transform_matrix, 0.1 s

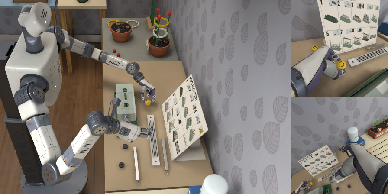R 543 -328 1244, 29 77 -57, 86 -47 -19, 96, tips 15 -12 123, 24 105 124, 6 106 125, -10 40 66, -21 39 60. L 605 194 847, 0 -67 -75, -100 0 0, 17, tips 15 -23 124, 15 -67 125, 7 -43 65, -10 -40 58, -21 -40 53. Camera 522 -1214 2295, 3 71 -71, 100 2 7
right matrix: 0.414 0.862 0.294 0.543 0.433 -0.470 0.769 -0.328 0.801 -0.191 -0.568 1.244; gripper: 0.096; thumb: 0.015 -0.012 0.123; index: 0.024 0.105 0.124; middle: 0.006 0.106 0.125; ring: -0.010 0.040 0.066; little: -0.021 0.039 0.060
left matrix: -0.004 -1.000 0.003 0.605 -0.746 0.001 -0.666 0.194 0.666 -0.005 -0.746 0.847; gripper: 0.017; thumb: 0.015 -0.023 0.124; index: 0.015 -0.067 0.125; middle: 0.007 -0.043 0.065; ring: -0.010 -0.040 0.058; little: -0.021 -0.040 0.053

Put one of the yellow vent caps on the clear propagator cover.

right matrix: 0.414 0.862 0.293 0.543 0.433 -0.470 0.769 -0.328 0.800 -0.191 -0.568 1.244; index: 0.024 0.106 0.124; middle: 0.005 0.106 0.125; little: -0.021 0.040 0.060
left matrix: -0.063 -0.997 -0.050 0.603 -0.743 0.081 -0.664 0.193 0.666 -0.005 -0.746 0.908; gripper: 0.002; thumb: 0.016 -0.038 0.120; index: 0.017 -0.053 0.121; middle: 0.007 -0.043 0.064; ring: -0.010 -0.041 0.057; little: -0.021 -0.041 0.053
